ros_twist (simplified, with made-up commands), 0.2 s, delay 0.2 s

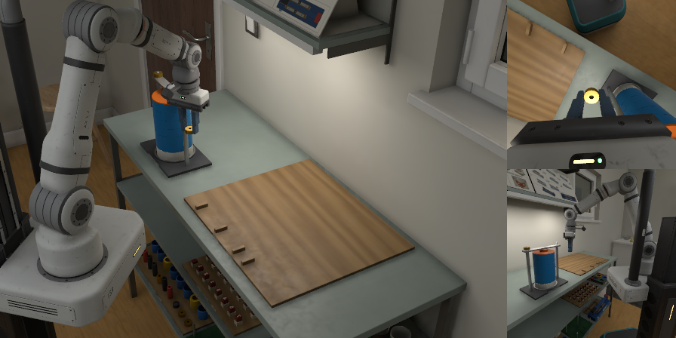R 198 473 202, 0 1 -100, -98 22 0, 27. Base. Camera 764 -1030 1099, -20 81 -54, 97 25 0

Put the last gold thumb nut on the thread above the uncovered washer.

twist: {linear: {x: -0.024, y: 0.033, z: 0.092}, angular: {x: 0.00, y: -0.01, z: -0.72}}
gripper: {position: 0.000}
cmd_vel: {linear: {x: 0.000, y: 0.000}, angular: {z: 0.00}}
